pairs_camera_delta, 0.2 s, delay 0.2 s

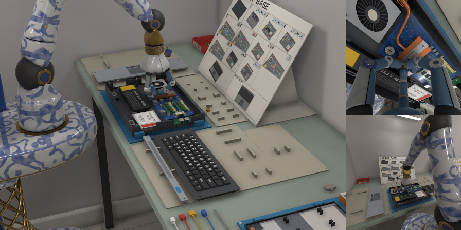R -55 -67 1891, 3 89 46, 53 38 -76, 9, tips 0 -13 132, 11 6 132, -10 7 133. Base. Camera 832, -3 -89 -46

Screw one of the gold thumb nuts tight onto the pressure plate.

position x=-1 y=+1 z=+0 rotation rx=+1.1 ry=+47.0 rz=+24.0 grip=-9 thumb thumb_x=+0 thumb_y=+9 thumb_z=-6 index index_x=-12 index_y=-5 index_z=-7 middle middle_x=+12 middle_y=-10 middle_z=-11 | base forward=+0 left=+0 turn_left=+0.0
